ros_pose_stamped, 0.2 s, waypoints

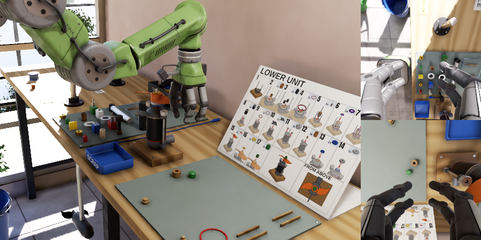R 589 -99 167, 1 0 -100, 0 100 0, 30, tips 19 -23 146, 18 23 147, -18 22 146, -18 -23 147. L 405 468 245, 0 0 -100, 100 0 0, 63, tips 18 40 147, 18 -39 147, -18 -39 147, -18 39 147. Base. Camera 20 -906 555, 52 77 -38, 84 -55 4
right_pose: {position: {x: 0.5891, y: -0.0994, z: 0.1675}, orientation: {x: 0.001, y: 1.000, z: -0.002, w: 0.005}}
right_gripper: {position: 0.0299}
right_thumb: {thumb_x: 0.0186, thumb_y: -0.0230, thumb_z: 0.1464}
right_index: {index_x: 0.0184, index_y: 0.0229, index_z: 0.1467}
right_middle: {middle_x: -0.0184, middle_y: 0.0223, middle_z: 0.1461}
right_ring: {ring_x: -0.0184, ring_y: -0.0225, ring_z: 0.1466}
left_pose: {position: {x: 0.4049, y: 0.4676, z: 0.2452}, orientation: {x: -0.707, y: -0.707, z: -0.001, w: 0.002}}
left_gripper: {position: 0.0634}
left_thumb: {thumb_x: 0.0184, thumb_y: 0.0399, thumb_z: 0.1466}
left_index: {index_x: 0.0184, index_y: -0.0395, index_z: 0.1469}
left_middle: {middle_x: -0.0184, middle_y: -0.0395, middle_z: 0.1469}
left_ring: {ring_x: -0.0184, ring_y: 0.0395, ring_z: 0.1469}
base: {forward: 0.0000, left: 0.0000, turn_left: 0.000}

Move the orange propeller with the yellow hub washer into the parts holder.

right_pose: {position: {x: 0.5841, y: -0.0627, z: 0.2164}, orientation: {x: -0.073, y: 0.997, z: 0.000, w: 0.001}}
right_gripper: {position: 0.0302}
right_thumb: {thumb_x: 0.0186, thumb_y: -0.0228, thumb_z: 0.1463}
right_index: {index_x: 0.0184, index_y: 0.0234, index_z: 0.1460}
right_middle: {middle_x: -0.0184, middle_y: 0.0228, middle_z: 0.1462}
right_ring: {ring_x: -0.0184, ring_y: -0.0236, ring_z: 0.1463}
left_pose: {position: {x: 0.4051, y: 0.4675, z: 0.2452}, orientation: {x: -0.707, y: -0.707, z: -0.001, w: 0.002}}
left_gripper: {position: 0.0641}
left_index: {index_x: 0.0184, index_y: -0.0398, index_z: 0.1469}
left_middle: {middle_x: -0.0184, middle_y: -0.0398, middle_z: 0.1469}
left_ring: {ring_x: -0.0184, ring_y: 0.0398, ring_z: 0.1469}
base: {forward: -0.0001, left: 0.0001, turn_left: 0.000}
